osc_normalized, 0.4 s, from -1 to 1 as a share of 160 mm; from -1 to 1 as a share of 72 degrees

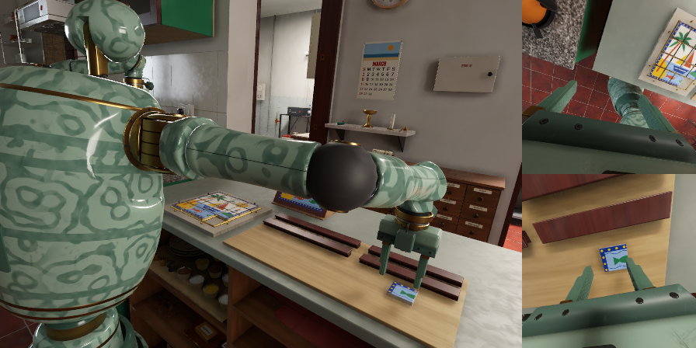R 367 -635 55, 0 1 -100, -9 -100 -1, 59. L 400 304 294, 0 0 -100, 0 -100 0, 110. Base. Camera -278 -662 413, 82 50 -26, 53 -84 6

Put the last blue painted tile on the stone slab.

[0.003, -0.049, -0.015, 0.000, 0.000, -0.016, -0.07, 0.000, 0.000, 0.000, 0.000, 0.000, 0.000, -1.00, 0.000, 0.000, 0.000]
